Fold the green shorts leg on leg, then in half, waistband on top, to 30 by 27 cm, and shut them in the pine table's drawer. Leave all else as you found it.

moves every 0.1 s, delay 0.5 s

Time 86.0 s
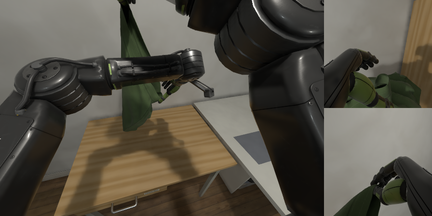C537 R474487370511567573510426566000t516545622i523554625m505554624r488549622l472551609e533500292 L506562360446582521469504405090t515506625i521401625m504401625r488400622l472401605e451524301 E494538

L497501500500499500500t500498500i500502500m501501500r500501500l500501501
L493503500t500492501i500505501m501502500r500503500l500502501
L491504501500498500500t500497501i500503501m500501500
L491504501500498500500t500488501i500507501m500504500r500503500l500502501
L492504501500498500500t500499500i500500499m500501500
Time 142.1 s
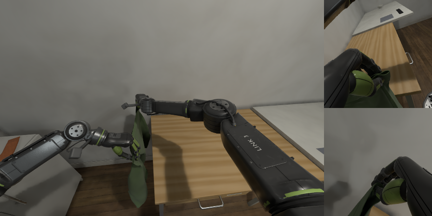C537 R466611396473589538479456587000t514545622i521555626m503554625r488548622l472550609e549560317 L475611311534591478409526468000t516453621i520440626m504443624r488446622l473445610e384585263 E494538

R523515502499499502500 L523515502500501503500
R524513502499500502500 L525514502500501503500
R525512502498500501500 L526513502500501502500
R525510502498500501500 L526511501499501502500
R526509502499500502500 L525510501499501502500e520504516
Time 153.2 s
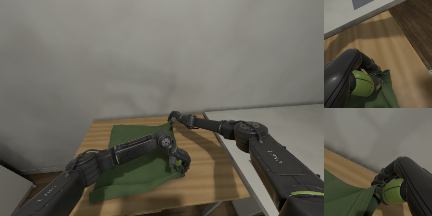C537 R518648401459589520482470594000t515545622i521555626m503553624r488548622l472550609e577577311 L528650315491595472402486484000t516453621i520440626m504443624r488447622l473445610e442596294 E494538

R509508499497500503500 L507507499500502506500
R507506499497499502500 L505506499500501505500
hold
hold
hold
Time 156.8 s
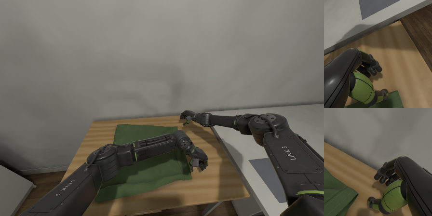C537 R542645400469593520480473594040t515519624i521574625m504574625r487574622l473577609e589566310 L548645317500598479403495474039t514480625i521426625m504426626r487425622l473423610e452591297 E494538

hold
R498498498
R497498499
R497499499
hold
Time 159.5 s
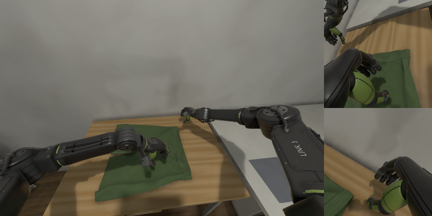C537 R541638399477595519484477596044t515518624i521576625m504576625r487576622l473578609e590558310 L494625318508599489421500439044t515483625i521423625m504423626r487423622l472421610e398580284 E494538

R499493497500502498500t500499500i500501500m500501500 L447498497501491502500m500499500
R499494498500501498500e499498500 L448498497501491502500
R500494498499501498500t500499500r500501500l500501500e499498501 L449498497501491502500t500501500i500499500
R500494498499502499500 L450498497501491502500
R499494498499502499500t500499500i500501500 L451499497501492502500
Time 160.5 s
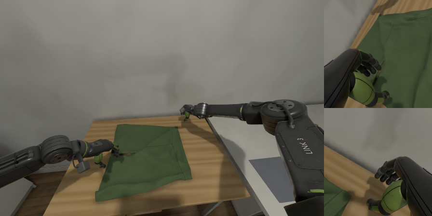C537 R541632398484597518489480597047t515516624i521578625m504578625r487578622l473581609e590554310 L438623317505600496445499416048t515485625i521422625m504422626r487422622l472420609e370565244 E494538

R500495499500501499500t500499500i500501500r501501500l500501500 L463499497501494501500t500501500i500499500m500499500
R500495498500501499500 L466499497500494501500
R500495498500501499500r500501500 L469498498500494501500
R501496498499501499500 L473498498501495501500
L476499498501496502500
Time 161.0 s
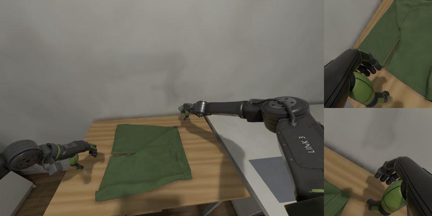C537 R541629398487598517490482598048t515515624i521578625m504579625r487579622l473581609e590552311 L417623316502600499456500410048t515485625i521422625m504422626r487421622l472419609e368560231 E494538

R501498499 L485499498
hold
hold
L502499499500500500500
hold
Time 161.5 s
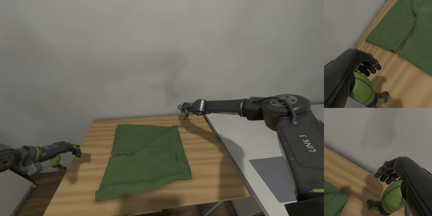C537 R541628398489598516491483598049t515515624i521579625m504579625r487579622l473581609e589550311 L398623316500600500466500406050t515486625i521421625m504421626r487421622l472419609e368555223 E494538

hold
hold
R503499499 L502499499
hold
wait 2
B498501500
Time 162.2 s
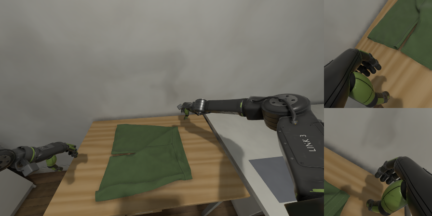C537 R541628398489598516491483598049t515515624i521579625m504579625r487579622l473581609e589550311 L396623315500600500467500406050t515486625i521421625m504421626r487421622l472419609e368555222 E494538

B489504500
B476510500
R500496495501500499500 B462516500
B453520500
B450521500
B454519500
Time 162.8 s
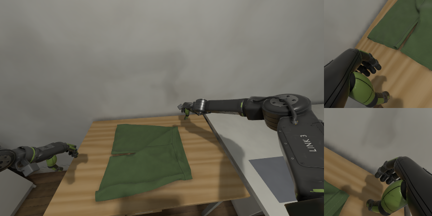C538 R541628398489598516491483598049t515515624i521579625m504579625r487580622l473581609e589549309 L397623315500600500467500406050t515486625i521421625m504421626r487421622l472419609e367554220 E494538

B464515500
L503500507 B479509500
hold
hold
hold
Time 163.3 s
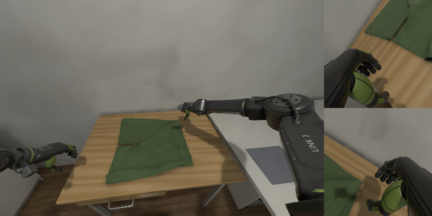C537 R541626398490598517491482598049t515515624i521579625m504579625r487580622l473581609e589550310 L397622315500600500467500406050t515486625i521421625m504421626r487421622l472419609e368554221 E494538

hold
hold
hold
hold
hold
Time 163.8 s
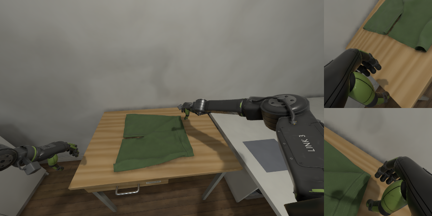C537 R542628399490598517491482598049t515515624i521579625m504579625r487580622l473581609e589550312 L397623316500600500467500406050t515486625i521421625m504421626r487421622l472419609e368555224 E494538

hold
hold
R500497492e506501497 L507497501500498500500
R500494485499500499500e511503495 L514496503500496500500
R500493480498500499500 L520495505501495500500
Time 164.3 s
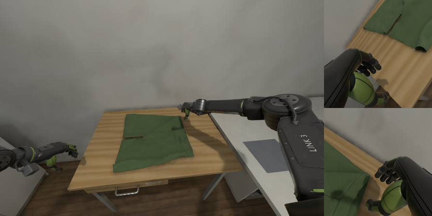C537 R541627398490598517491482598049t515515624i521579625m504579625r487580622l473581609e590550311 L397623316500600500467500406050t515486625i521421625m504421626r487421622l472419609e368555223 E494538

R500493478497500499500 L523494507501495500500
R499491476498500499500 L525494509500494501500
R499492473497500498500 L526494510500493501500
R499492471497500498500 L529493510500492500500
R498491470497499498500 L531493510500492500500
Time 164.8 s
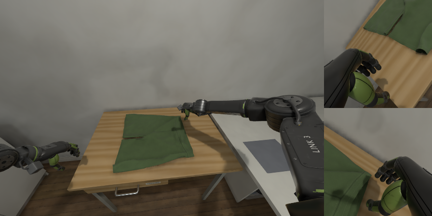C537 R541626394491598516491484598049t515515624i521579625m504579625r487580622l473581609e594550309 L400622317500600500471500404050t515486625i521421625m504421626r487421622l472419609e368556224 E494538

R498490469496500499500 L532493510500492500500
R499490468496500498500 L531493511501492500500
R498490468497500498500 L531493511501492500500
R498491469497500498500 L531493511500492500500
R498491471496499498500 L530494510500492500500e513510536
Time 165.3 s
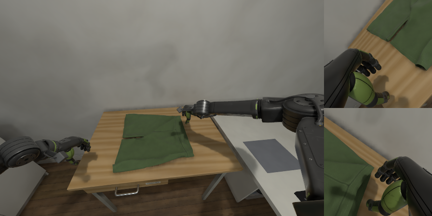C537 R540622380494599511491488599049t515515624i521579625m504579625r487580622l473581609e600545304 L414619322500600500483500401050t515486625i521421625m504421626r487421622l472419609e368562235 E494538

R499492472 L528494509500493500500
R499492474497500499500 L525494508500494500500
R499493476497500499500 L523495507500494500500
R498493480497500499500 L520495507501495501500
R499495484498500499500 L516496505500496501500
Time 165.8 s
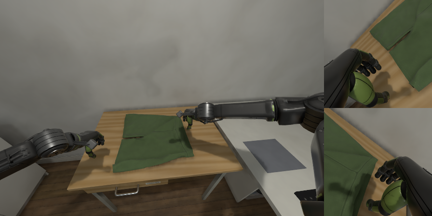C537 R539617364497600506490494599049t515515624i521579625m504579625r487580622l473581609e605541300 L431616328500600500498500400050t515486625i521421625m504421626r487421622l472419609e373569253 E494538

R499497490499500499500 L509498502
hold
L500499499
hold
hold
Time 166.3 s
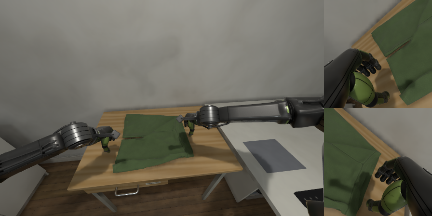C537 R538614352499600501490499600049t515515624i521579625m504579625r487580622l473581609e608539297 L443614333500600500509500400050t515486625i521421625m504421626r487421622l472419609e380573267 E494538

hold
L500499499
L499499499
hold
hold
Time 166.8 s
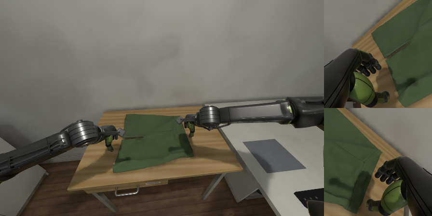C537 R538614350500600500490500600049t515515624i521579625m504579625r487580622l473581609e607539297 L444614333499600500510500400050t515486625i521421625m504421626r487421622l472419609e381573268 E494538

hold
R500500499 L500501499
R500505499e497503501 L500505499e500506500
R500513499e497510501 L500512499e500513501
R500520499e498519501 L500520499e500520501
R500524499e499524502 L500524499e500523500
R500524499e499524502 L500524499e500523499
R500520499e499520501 L501520499e500520500
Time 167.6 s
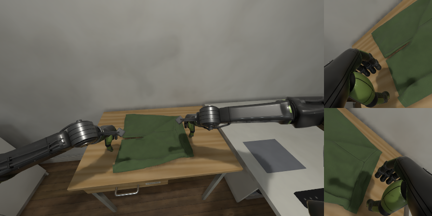C537 R538614350500600500490500600049t515515624i521579625m504579625r487580622l473581609e607539297 L444614333499600500510500400050t515486625i521421625m504421626r487421622l472419609e381574267 E494538

R500518499e499519501 L501518499e500519501
R500518499e499520500 L500518499e500520500
R500518499e500521500 L500519499e500521500
R500519499e499521501 L500520499e500521500
R500518499e499519500 L500518499e500519500
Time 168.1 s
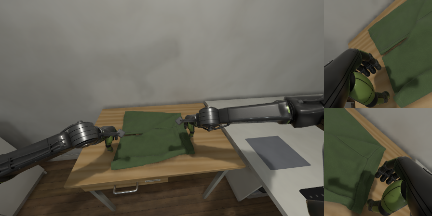C537 R538616350500600500490500600049t515515624i521579625m504579625r487580622l473581609e607540298 L444616333500600500510500400050t515486625i521421625m504421626r487421622l472419609e381575267 E494538

R500519499e499520500 L500518499e500520500
R500519499e500521500 L500519499e500521500
R500517499e500519500 L501517499e500519501
R501510499e500514499 L501510499e500515501
Re500507499
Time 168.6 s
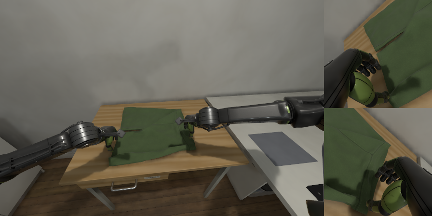C537 R538616350500600500490500600049t515515624i521579625m504579625r487580622l473581609e607540298 L444616333499600500510500400050t515486625i521421625m504421626r487421622l472419609e381575267 E494538

R500499499
hold
hold
hold
R498508499500499500500t500502500r500498500l500498500 L500507500t500499500i500501500m500501500r500501500l500501500
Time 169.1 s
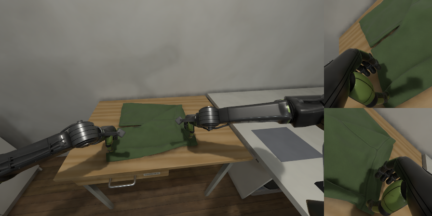C537 R538615350500600500490500600049t515515624i521579625m504579625r487580622l473581609e607538298 L444615333499600500510500400050t515486625i521421625m504421626r487421622l472419609e381573268 E494538

R496515499t500507500i500497500m500498500r500496500l500496500 L501514501r500502500l500502500
R496519499500499500500t500504500i500496500m500496500 L501518501501500499500t501493499i500503500m500502499
R496518499500498500500t500508499i500496500m500497500r500495500l500495500 L500518501t500497500i500503500m500503500r500503500l500503500
R496518498t500502500i500496500m500496500 L500517501t500492499i500504499m500503499r500502500l500502500
R495517498500499500500t500506500m500498500 L501516501500499500500t499500500i500502500m500502500
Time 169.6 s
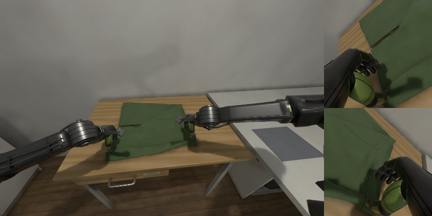C537 R537615350500600500490500599049t515515624i521579625m504579625r487579622l473581609e607539298 L444615333499600500510500400049t515485625i521421625m504421626r487421622l472419609e381574268 E494538

R497513499500499500500t501514497i500493499m500496499 L501512500t500497500i500502500
R499508500t500501500i500499500m500499500r500499500l500499500 L500507500t500501500i500499500r500503500l500503500
R501505499t500504499i500496500m500497500r500494500l500494500 L500505499t500502500i499500500m500501500r500501500l500501500
R501504499t499492502i500501501m500499501r500499500l500499500 L501505499t500502500
R500505499m500499500 L501505499i500501500
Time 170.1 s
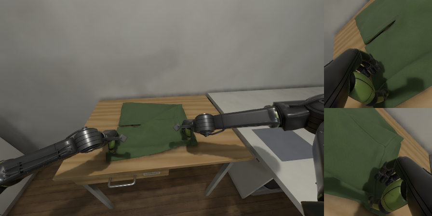C537 R535625350500600499487501599037t515522624i521574625m504574625r487573622l473575609e604544302 L444625335500600500510500401039t515479624i521425625m504424625r487424622l473422609e382578267 E494538

R500505499 L500504499
L500502499
hold
hold
R500500499t500501500i500499500m500499500r500499500l500499500 L500500499t500497500i500501500r500505500l500505500
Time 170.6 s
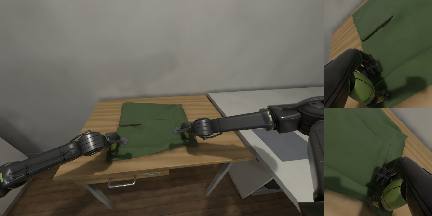C537 R535629350500600500486500599032t515525624i521571625m504571625r487571622l473573609e603546302 L444628335500600500511500401040t515481624i521425625m504425625r487425622l473423609e382580266 E494538

Rm500500501r500496500l500496500 L500501499t501490499i500504500m500502500
Rt501508498i500496499m500498499r500494500l500494500 Lt502480496i500510499m500505499
Rt501515496i500492498m500496499r500494500 Lt503471491i499515497m500509498r500503500l500503500
Rt502517496i500491498l500497500 Lt502479493m500508498r500504500l500504500
Rt501515496i500492498m500496499 Lt500493498m500506499r500506500l500506500
Rt501515495i499492498m500495499r500498500l500498500 Lt499505503i500501500m500503500r500506500l500506500
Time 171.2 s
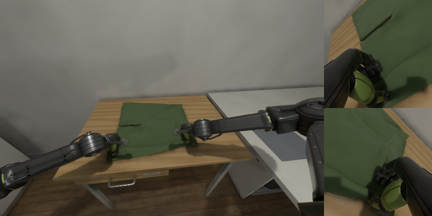C537 R535630350500600499486501599032t515523625i521570626m504571625r487571622l473572609e603547303 L444630335500600500511500401036t515478624i521427625m504426625r487429622l473427609e382580266 E494538

R500499498t501511496i499493498m500495499r500498500l500497500 Lt499507504i501500501m500501501
Rm500495499r500497500l500496500 Lt499506503m500501501r500503500l500503500
R501499498t500503499i500495499m500497500r500497500l500496500 Lt499506502i500498501r500503500l500503500
Rr500497500 Lt500502501i500500501m500501500r500503500l500503500
Ri500495499r500497500l500498500
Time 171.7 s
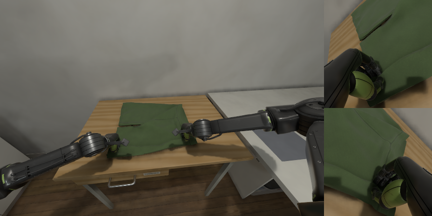C537 R535630350500600499486501599003t517544619i521559623m504565624r487564622l473567609e603547303 L444630335500600500511500401002t517456619i520440623m504436623r487436622l473434610e382580266 E494538

Rt501506499i500494499m500498500l500498500 Lt500498500i500502500m500502500
R500499498t501510496i500491497m500497499r500498500 Lt501489497i500507498m500504500r500501500l500501500
Rt502513495i500490497m500496499r500498500l500498500 Lt502482493i500510496m500506498r500502500l500502500
Rt502515493i500488496m500495499r500498500l500498500 Lt502480491i499511496m500507498
R500499498t502516493i499487496r500498500 Lt502482491i499512496m500506498r500503500l500503500
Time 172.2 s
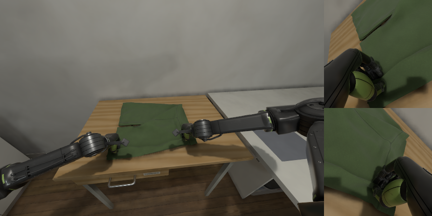C537 R535630349500600500486500599000t516545619i520558623m504561623r487560622l472562609e603547302 L444630335500600500511500401009t516462622i521439625m504437624r487440622l473438609e382580266 E494538

Rt502517492i499486495m501495498r500498500l500498500
Ri499485495m501494498r500498500l500498500 Lt502481491i500513495m500505498
R501499499t502518491i499485494r500498500l500498500 Li500514495m501506499r500502500l500502500
Rl500498500 Lt502480491
R500499498t502519491i499485494m500493498r500498500 Lt502480490i499515495m501506498
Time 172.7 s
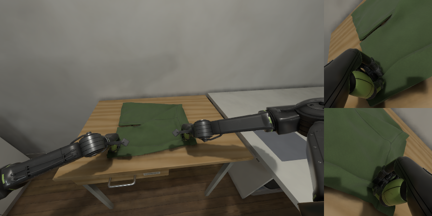C537 R535630349500600500486500599000t517546620i521558624m504558624r487557622l472559609e603547302 L444630335500600500511500401000t516456621i520442624m504442623r487443622l473441609e382580266 E494538

Ri499484494 Lt502479490m500507497r500502500l500502500
Rt502519490m500493497l500499500 Li498516494
Rt502520490m500493497r500499500
Ri500483493l500498500 Lt502478489i498517493r500501500l500501500
Ri500483493m501493497r500499500 Lm500505498
hold
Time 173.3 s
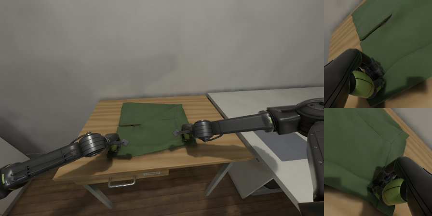C537 R535630349500600500486500599000t517546621i521558625m504558624r487554622l472556609e604547302 L444630335500600500511500401000t517456621i522442625m505443624r487445622l473444609e382580266 E494538

Ri498482493r500499500
hold
hold
Rt501520489i496483493m500495498l500499500
R501498499 L500498499
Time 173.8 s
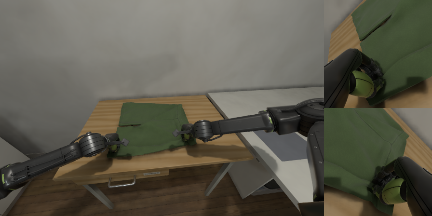C537 R535630349500600499486501599000t518547621i522558625m504555624r487552622l472554609e604547302 L444630335500600500511500401000t516455621i520442625m504445624r487447622l473446610e382580266 E494538

R501495499501500500500 L500495498501500500500
R500491499 L500490497
R500488499502500500500 L501487497501500500500e497492501
R500486499502499500500 L501485496502500500500
R500485499e502490497 L500483496
R500484500501499500500e502490497 L500481496502500500500
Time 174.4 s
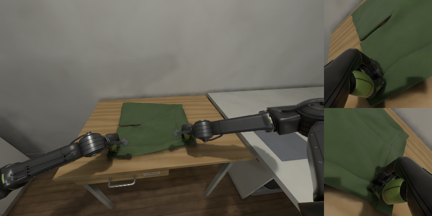C537 R535630348500600500486500599000t516547621i521558626m504553623r487551622l472553609e604547302 L444629334500600501511501401000t516455621i520441625m504445624r487448622l473446610e382580266 E494538

R500484499502499501500e502492496 L501481496
R500483499 L501481496501500501500
R501482499502499500500 L500480496502500501500
R500482499502499500500 L500480495
R500483499502500500500 L500481495502500500500
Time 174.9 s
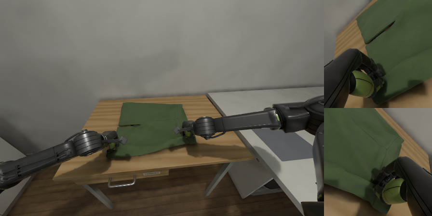C537 R535623349500600502485498599000t516547621i521558626m504553623r487552622l472553609e605543300 L444621333500600504511504401000t516455621i520441625m504445624r487448622l473446610e381576266 E494538

R500484499502500500500r500499500 L501482496
R500486499 L501484496501500500500
R501488499501499500500i499482493 L501486497501500500500
R501489499 L500488497501500500500
R500491499501499501500 L500490497
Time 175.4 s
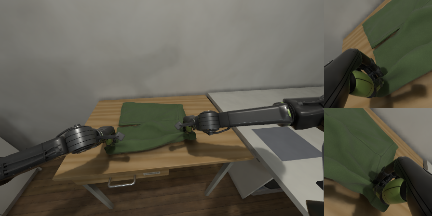C537 R535614349499600506484494599000t516547621i521558626m504553623r487552622l472553609e607539298 L445612331500600506511506401000t516455621i520441625m504445624r487448622l473446610e380573266 E494538

Rt503521489m501495498 L500494498
R500498499
L501499499501500500500
Ri499481492 L501499499
Rl500499500
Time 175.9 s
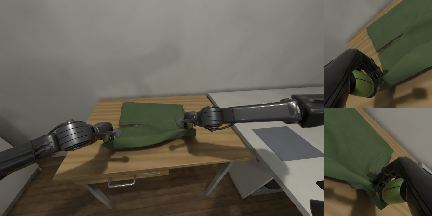C537 R535608349499600508483492598000t516547621i520557626m504553623r487551622l472553609e609536296 L445604330500600508511508401000t516455621i520441625m504445624r487448622l473446610e379570266 E494538

Ri500481492
hold
hold
hold
hold
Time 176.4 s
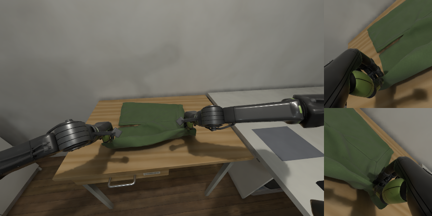C537 R535608349498600508483492598000t515548621i518557626m504553624r487551622l472553609e609536296 L445604330500600509511509401000t516455621i520441625m504445624r487448622l473446610e379570266 E494538

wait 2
R501496497 L500496497
R501493495501501500500 L500492495
R501490493 L501489494
R501490493 L501489493
R501490492 L501487493501500501500
R502489492 L500486492
R502487491501500500500 L501485492501500500500
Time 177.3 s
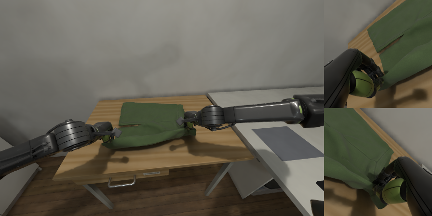C537 R535607348498600508483492598000t516548621i519558626m504553624r487551622l472552609e609536295 L445603329500600509511509401000t516455621i520441625m504445624r487448622l473446610e379570266 E494538

R502487491 L501484492e498490500
R501486490 L501483492
R501485490501501500500 L501483492501500500500
R501486489 L501482493
R502485490 L501482493
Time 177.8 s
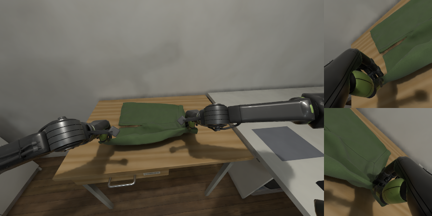C537 R535602345498600509484491598000t516548621i519558626m504553624r487551622l472552609e611534292 L445597326499599510510510401000t516455621i520441625m504445624r487448622l473446610e378567266 E494538

R502485490501500500500 L501481493501500500500
R501485490e503491493 L501481494
R501485489501501500500 L500481495501500501500
R501484490502501500500 L500482496502500501500
R501486491 L500482496
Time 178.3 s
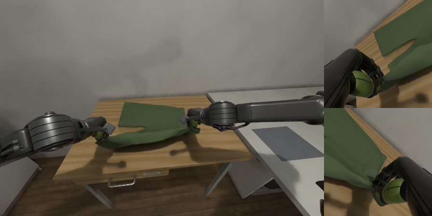C537 R536595340498599511485489598000t516548621i519558626m504553624r487551622l472552609e614532289 L446588322499599512511512401000t516455621i520441625m504445624r487448622l473446610e378563267 E494538

R501486491501500500500 L501482496501500500500
R501487491501500500500 L501483496501500500500
R501488492502501500500 L500484497502500500500
R501488493 L500486497
R500489493 L500487498501500500500m501506498
